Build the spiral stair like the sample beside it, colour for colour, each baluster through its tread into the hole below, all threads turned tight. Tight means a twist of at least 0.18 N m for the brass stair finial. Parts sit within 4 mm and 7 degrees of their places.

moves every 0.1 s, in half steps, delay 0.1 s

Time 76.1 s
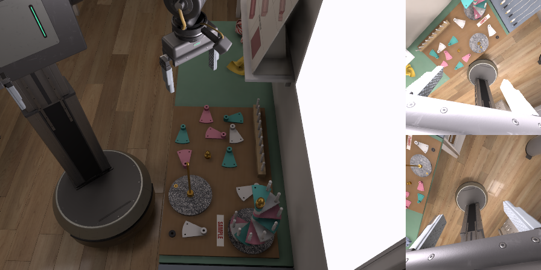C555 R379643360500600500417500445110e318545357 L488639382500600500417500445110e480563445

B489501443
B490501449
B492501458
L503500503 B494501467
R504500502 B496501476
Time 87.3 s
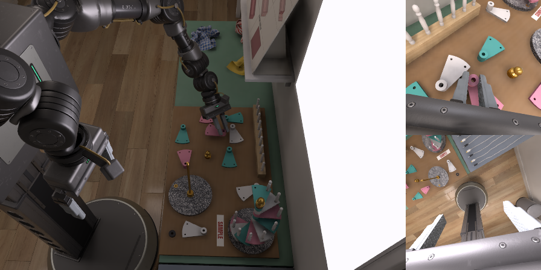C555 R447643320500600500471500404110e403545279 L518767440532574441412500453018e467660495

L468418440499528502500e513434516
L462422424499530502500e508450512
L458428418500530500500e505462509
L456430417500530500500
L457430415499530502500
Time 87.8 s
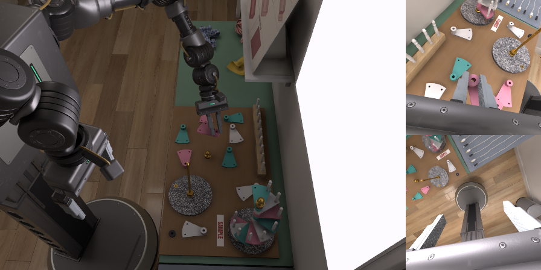C555 R447643320500600500471500404110e403545279 L508746421515574435402501478018e469647497

L457432415499530502500
L457432415500528500500
L457430415500528500500e534466469
L458432418499528502500
L458432416499528502500
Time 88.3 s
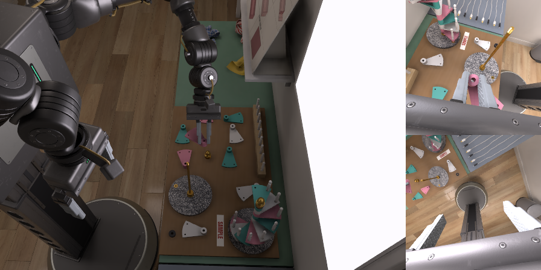C555 R447643320500600500471500404110e403545279 L497727398497574433400500505018e477638491

L458434418500528500500
L461438426500526500500
L464446434500524500500
L472466447500522500500
L480490464500518500500e523488460
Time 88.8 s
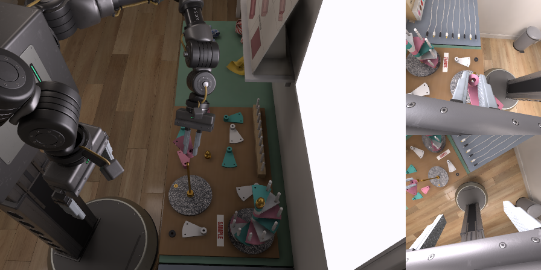C555 R447643320500600500471500404110e403545279 L487713379482575436404500528018e486632478

L490512481499512502500
L499522493
L499516502500502500500
hold
hold
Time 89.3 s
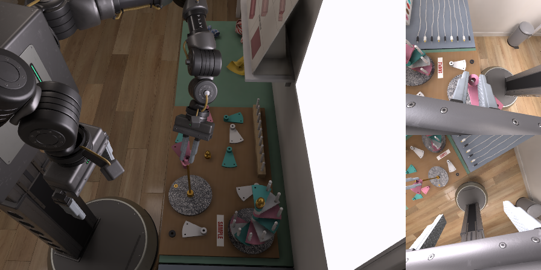C555 R447643320500600500471500404110e403545279 L485716377477574437406500534018e488633474

hold
L501504498
L501510498
L500512500
L500514500
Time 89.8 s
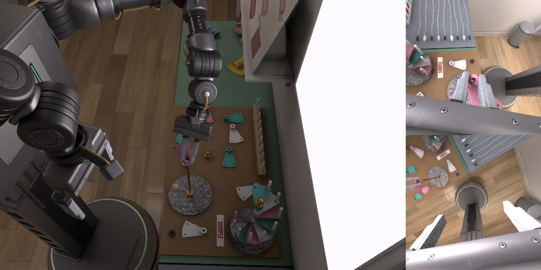C555 R447643320500600500471500404110e403545279 L486718377478574437406500534018e488634474

L500516500
L498518499
L500520500500492500500
L500526500500482500500
L501546498500468500500
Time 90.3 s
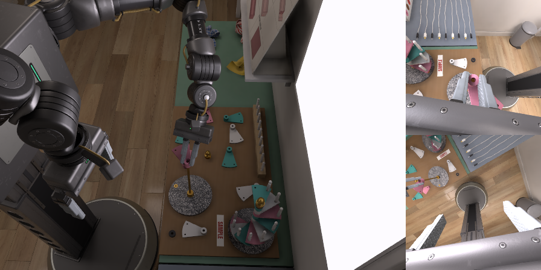C555 R447643320500600500471500404110e403545279 L486723377481574436404500528018e488638474

L503558499500456500500
L503568499500448500500e482560512
L503574499498442499500e478572506
L503576499498438499500e475582498
L504574500500438500500
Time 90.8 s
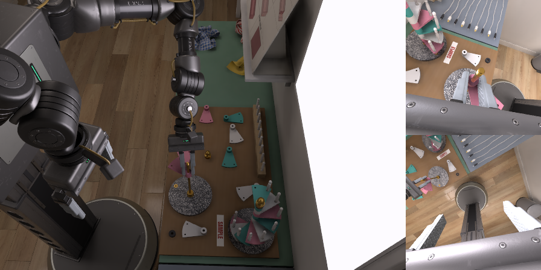C555 R447643320500600500471500404110e403545279 L486742377513574434402500479018e482656476

L504570500500442500500
L503566499501448498500
L502560501501464498500
L502554501500480500500e482546480
L500558500500490500500e486538477
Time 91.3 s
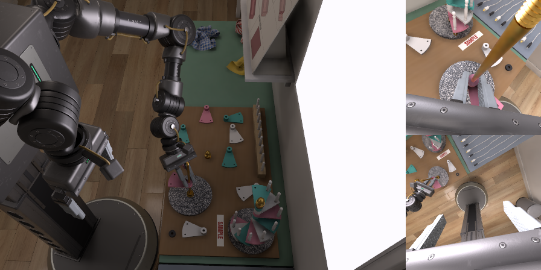C555 R447643320500600500471500404110e403545279 L487759377537575445417499444018e476675471

L500564500e486538477
L500552500e488530482
L500534500e492518488
L500518500e496510494
L500508500e499506497
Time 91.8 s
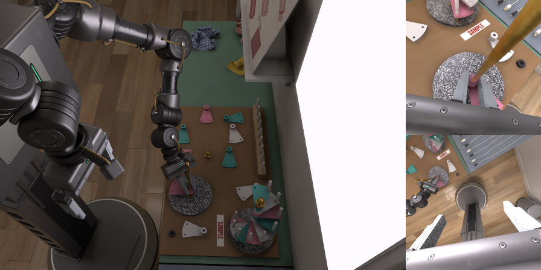C555 R447643320500600500471500404110e403545279 L487771377538575445418500442018e473681467

L500502500e500502500
hold
hold
L500500500500500500514
hold
hold
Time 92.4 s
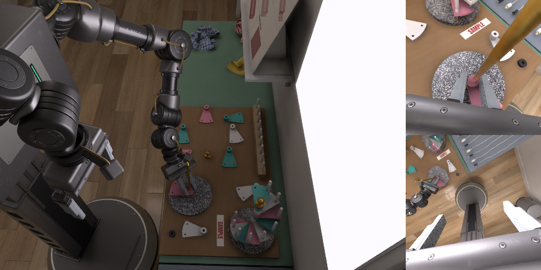C555 R447643320500600500471500404110e403545279 L487771377538575446418500442032e473682467

hold
L497494503
L492486510
L490474524500496500500
L488462536500490500500
L504462549498482499500e489478543
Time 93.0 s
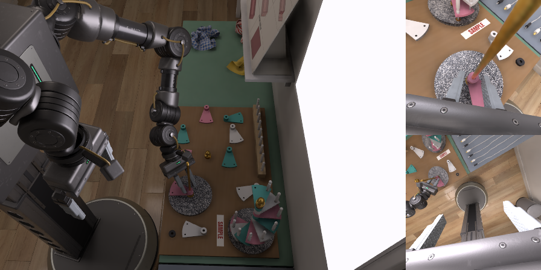C555 R447643320500600500471500404110e403545279 L485767380539575446420500441032e472679473

L532472558498476499500e492474540
L561482562500472500492e497474533
L584488558500468500500e504474523
L601488550500466500500
L609488535500466500500
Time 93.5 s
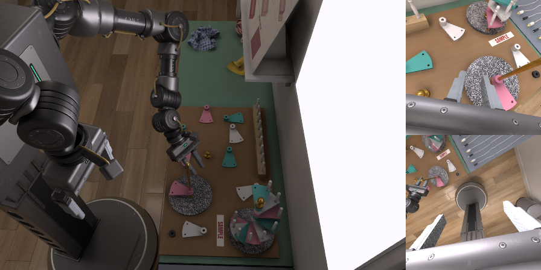C555 R447643320500600500471500404110e403545279 L500761396552574458437499422024e472672480

L609488523502466501500
L613486514502466501500e528488468
L614486507500466500500e530490458
L613486505501468498500e528496451
L604492504503468499500e526504448
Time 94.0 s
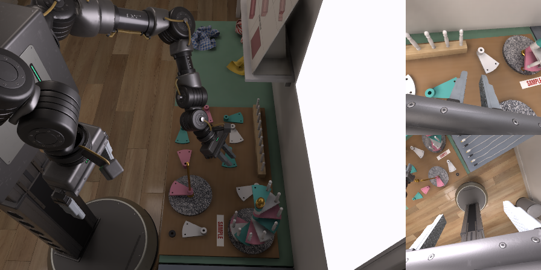C555 R447643320500600500471500404110e403545279 L530757401562574476464499407024e478669472

L590504502502472501500e521512444
L565514498500478500500e514514450
L539518499500486500500
L518514499
hold
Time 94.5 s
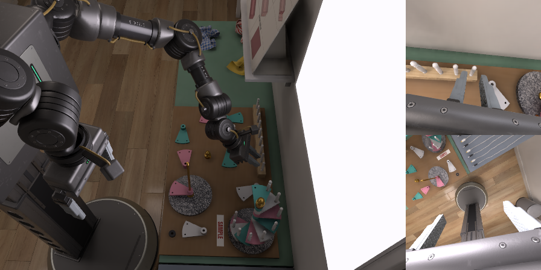C555 R447643320500600500471500404110e403545279 L549760401566575489484500401024e482672460

hold
hold
hold
L505506498
L510512497
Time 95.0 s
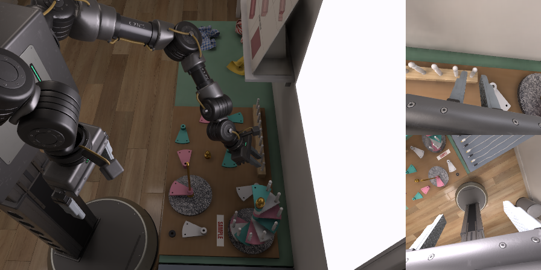C555 R447643320500600500471500404110e403545279 L549760401566574489484500401024e482673460

L517520496
L521524496
L517520496
L512512498
L506506500
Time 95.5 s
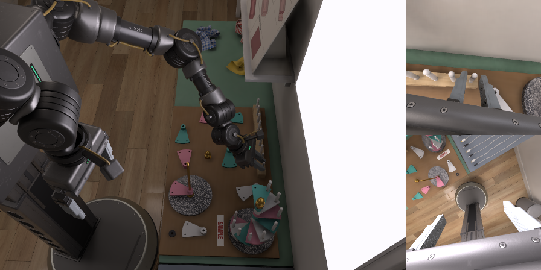C555 R447643320500600500471500404110e403545279 L554765400566575489484500401024e482676454

L503504499500500500476
hold
hold
hold
L502498501
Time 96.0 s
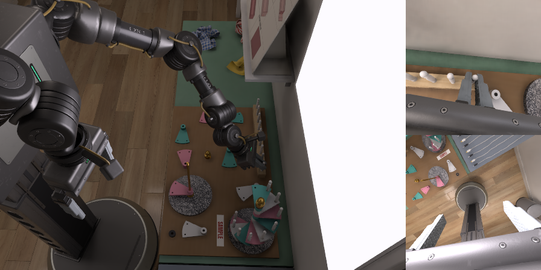C555 R447643320500600500471500404110e403545279 L554766400566575489484500401008e482676454

L500488500
L500472500
L500454500500504500500
L496440498500510500500e512460535
L480440496500522500500e509452547
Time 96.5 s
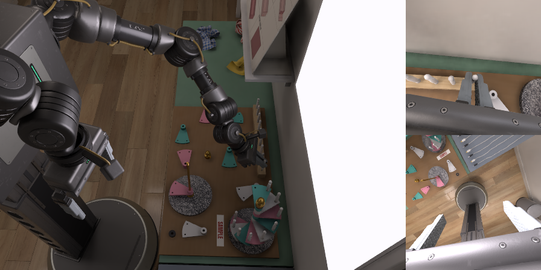C555 R447643320500600500471500404110e403545279 L554759400566574488481500402008e483671459

L460446492500536500500
L430468487500542500500
L407488484500546500500
L394502481500546500500
L390504479497546501500e479490546
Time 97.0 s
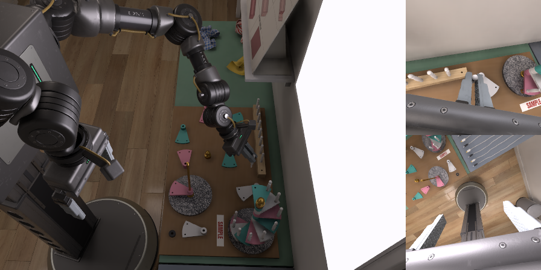C555 R447643320500600500471500404110e403545279 L537749397558574466449501414008e480664475

L386504477497548501500
L391502477500548500500
L390504479500548500500
L389504481500548500500
L389504481499548502500e492496514
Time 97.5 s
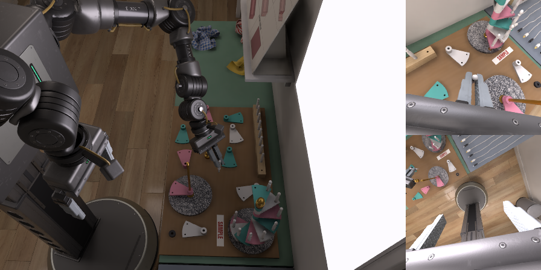C555 R447643320500600500471500404110e403545279 L507750391537575445417500445008e475663483

L389504481499546502500e498496506
L394502481500544500500
L397506482500544500500
L417516486500540500500
L442526489499534502500
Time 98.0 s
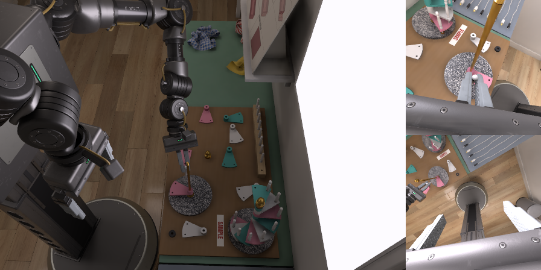C555 R447643320500600500471500404110e403545279 L478752386511574434401500484008e474664484

L470530494499524502500
L492526499500512500500
L500516500
hold
L499500502500500500500
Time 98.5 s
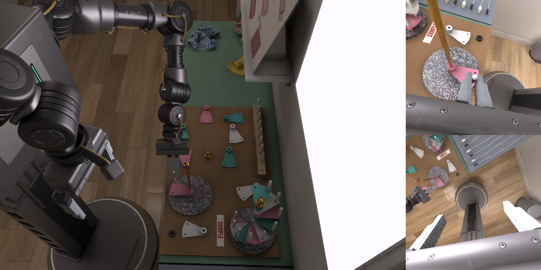C555 R447643320500600500471500404110e403545279 L473758385501574433400500499008e474667481

hold
L500500500
L500502500
L500506500
L500508500
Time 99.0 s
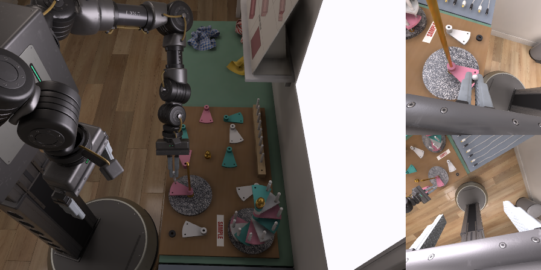C555 R447643320500600500471500404110e403545279 L472758385501574433400500499008e474667481

L500510500
L500510500
L500510500
L500510500
L500510500
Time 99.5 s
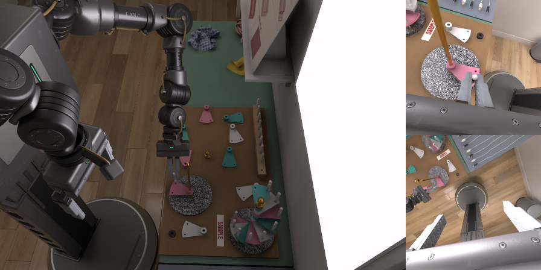C555 R447643320500600500471500404110e403545279 L472761385501574433400500499008e474669480

L498510499e504502491
L498510499
L500512500
L500512500
L500510500
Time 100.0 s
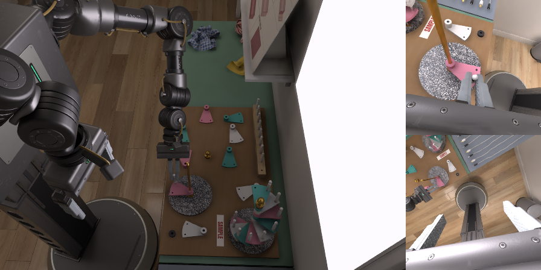C555 R447643320500600500471500404110e403545279 L472764385501574433400500499008e474670479

L499510502
L500508500
L498506499
hold
hold
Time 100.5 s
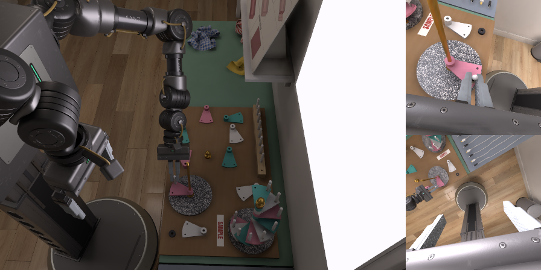C555 R447643320500600500471500404110e403545279 L472766385501574433400500499008e473671478

L500500500500500500516
hold
hold
L500500500
hold
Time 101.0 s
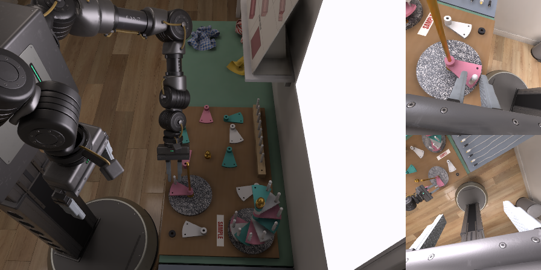C555 R447643320500600500471500404110e403545279 L472766385501574433400500499024e473671478

L500492506
L500482515
L501468529500496500500
L505460536500492500500
L520464530500482500500
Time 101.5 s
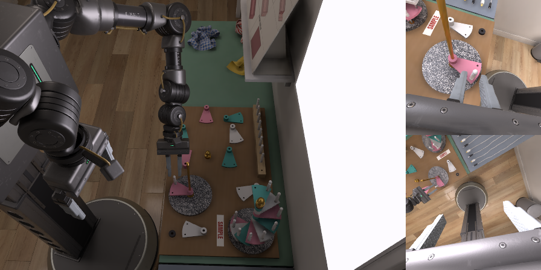C555 R447643320500600500471500404110e403545279 L473760391503574433400500495024e472666485

L541472517500474500512
L566480503499466502500
L587488492500462500500e513496488
L600494489500458500500
L607494485500456500500
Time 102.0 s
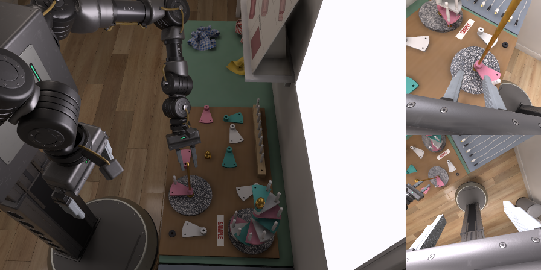C555 R447643320500600500471500404110e403545279 L492755392524574437407500464036e473664485

L607500487500454500500
L602504488500456500500e521512459
L603508490501456498500e524512451
L604512488503456499500
L603520486502454501500
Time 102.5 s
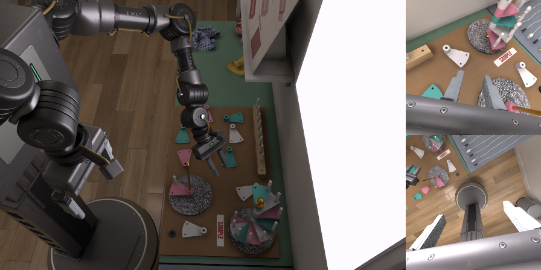C555 R447643320500600500471500404110e403545279 L520757388547574453429500429036e478668474

L600526487500454500500
L595528489501456498500e516530424
L591530489501458498500e512530417
L570536492500464500500e504534422
L545544495502468501500e496536431
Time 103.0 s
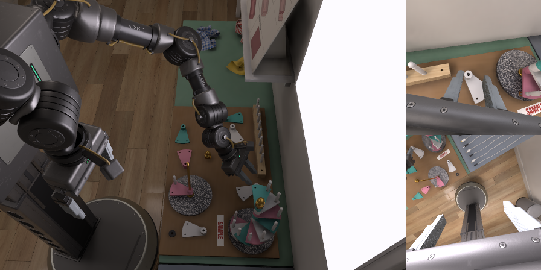C555 R447643320500600500471500404110e403545279 L545765385562574474462499408036e481676453

L522538498502478501500e492530449
L504526500500488500500e492520473
L499514502
hold
hold
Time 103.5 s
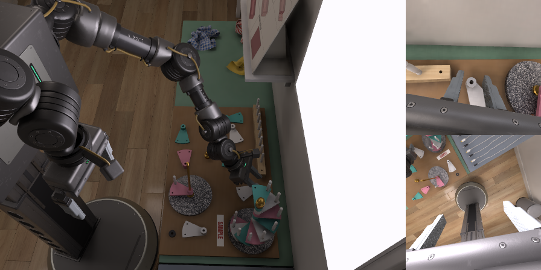C555 R447643320500600500471500404110e403545279 L548771385564574481472500404036e480681446

hold
L501512498
L501524498
L500528500
L500526500
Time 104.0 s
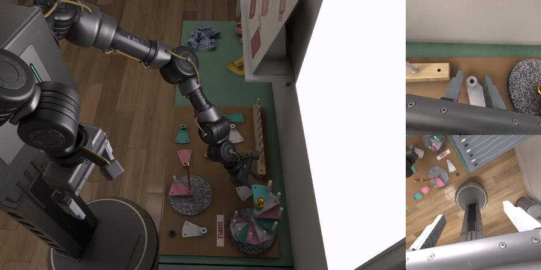C555 R447643320500600500471500404110e403545279 L548775385564575481472500404036e479684443

L498520499
L498512499500500500464
L500504500
hold
hold
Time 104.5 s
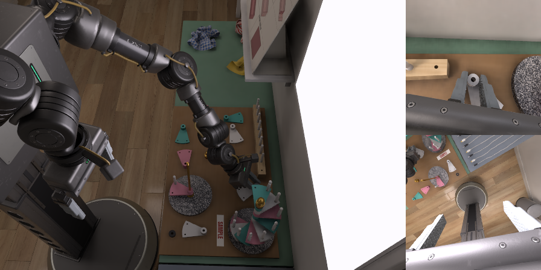C555 R447643320500600500471500404110e403545279 L548778385564574481472500404019e478685441

L500498500
L500488500
L500474500500504500500
L498462499500518500500
L494454500500534500500e521456550
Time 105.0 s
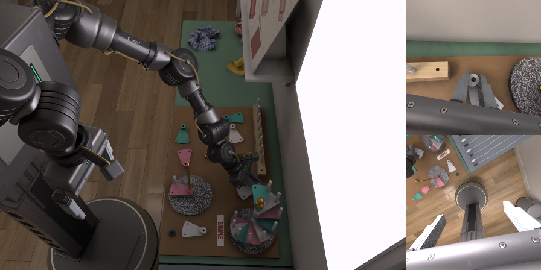C555 R447643320500600500471500404110e403545279 L548773385563574478467500406018e479682446

L484444502500548500500e524442564
L472438504500558500500e521438571
L460438508500564500500e514436572
L449440509500566500500e509438568
L440442510499566502500e506440561
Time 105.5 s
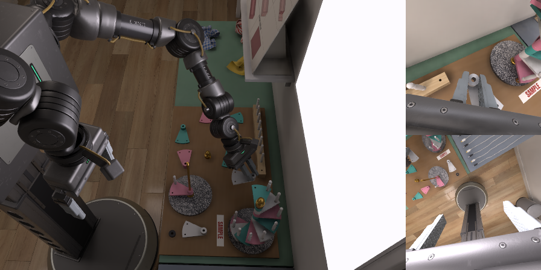C555 R447643320500600500471500404110e403545279 L540757386544574450424501435018e484666464

L432444509499564502500e503442551
L427442509499564502500e505440541
L424438506500566500500
L419432502500564500500
L415428498499562502500
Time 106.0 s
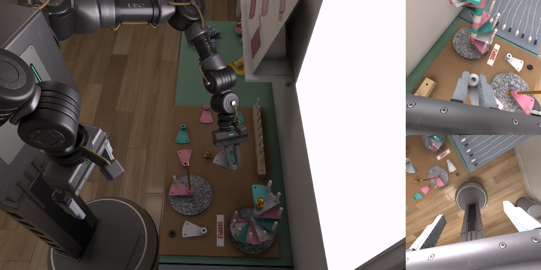C555 R447643320500600500471500404110e403545279 L520741388508574434401501488018e485650475

L413428491499554502500
L412426482501546503500
L414424472502534501500e508448501
L419426465500524500500e507452499
L426432465499518502500e505464498
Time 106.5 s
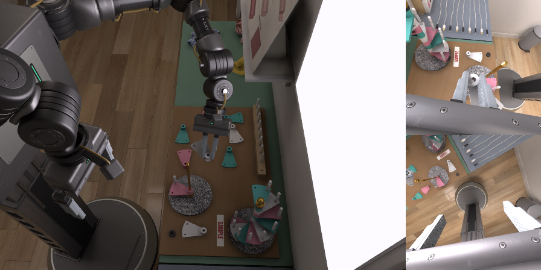C555 R447643320500600500471500404110e403545279 L497721383484575435403500525018e486636477

L436442467499514502500e507472492
L451466476500510500500e506482491
L466490482500508500500
L482512491499506502500
L493522497499504502500
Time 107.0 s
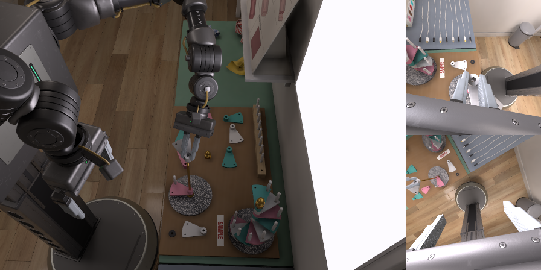C555 R447643320500600500471500404110e403545279 L485714377477574437406500534018e488633475

L500516500500502500500
hold
hold
hold
L500504500
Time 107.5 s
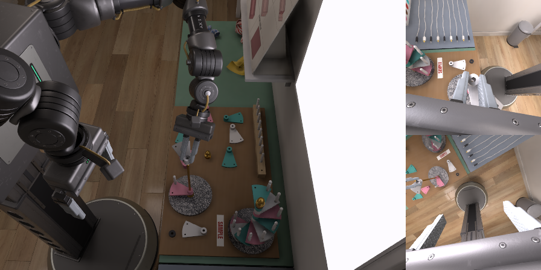C555 R447643320500600500471500404110e403545279 L485716377477574437406500535018e488634474

L500508500
L500512500
L500512500
L500514500
L500516500
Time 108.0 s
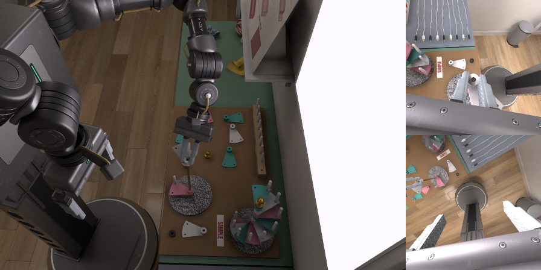C555 R447643320500600500471500404110e403545279 L486719377476574437406500535018e488636474

L500516500500494500500
L500516500500488500500
L500520500500476500500
L503526499500462500500
L503532499500448500500e483536521
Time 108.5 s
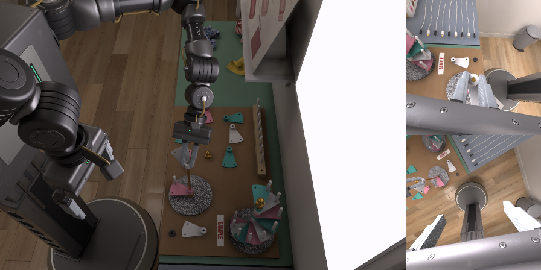C555 R447643320500600500471500404110e403545279 L486725377488575434402499518018e486642476

L502538501500440500500e482542518
L502540501500440500500
L504540500500438500500
L504540500501436498500
L504540502501438498500
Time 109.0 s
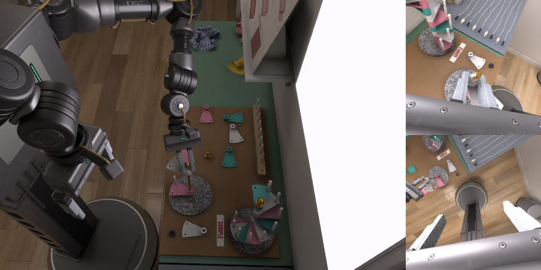C555 R447643320500600500471500404110e403545279 L487736377526575439408499461018e481656478

L502540501498438499500e486570471
L504540502498436499500e483576463
L504540502501438498500e477584456
L504540502501440498500e477580445
L501536503501446498500e487562436
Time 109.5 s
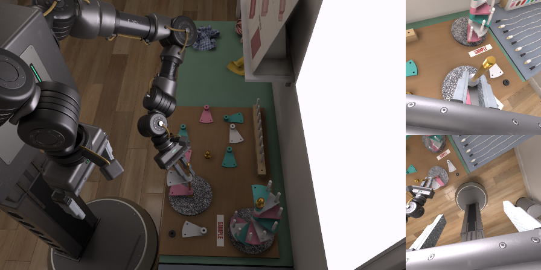C555 R447643320500600500471500404110e403545279 L487746377555574462445499417018e476677467

L501530503500458500500e504536431
L502532501500474500500e507520445
L502538501503488499500e498518467
L500550500e485524483
L499560502500498500500e480530492
